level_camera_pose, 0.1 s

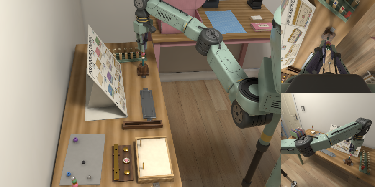R 10 798 1314, 0 100 0, 77 0 63, 13. Base. Camera 1760, 0 65 76, 100 0 0
R503700578500600500577500563013 B500500500

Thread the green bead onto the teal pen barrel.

R503700578500600500577500563023
